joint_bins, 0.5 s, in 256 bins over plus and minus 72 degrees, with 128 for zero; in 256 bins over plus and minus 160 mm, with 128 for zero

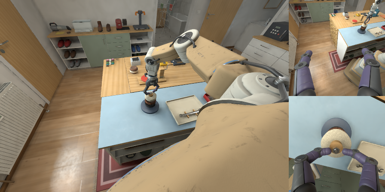R joints 89 40 -128 61 -56 18 -141, 428 -434 1016, 0 -1 -100, -22 -97 1, 25, tips 0 -21 130, 0 20 131. L joints 79 111 -61 103 -61 52 153, 297 491 1345, 55 -66 -51, -73 -67 8, 126, tips 0 75 146, 0 -74 147. Torso joints 713. Base. Head -42 48. Camera 58 -26 1584, 50 -46 -74, -67 -74 1

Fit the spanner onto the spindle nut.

128 129 128 129 128 127 128 27 128 133 128 128 124 128 128 128 128 128 128 128 128 255 128 128 128 128 128 128 128 128 128 128 128 128
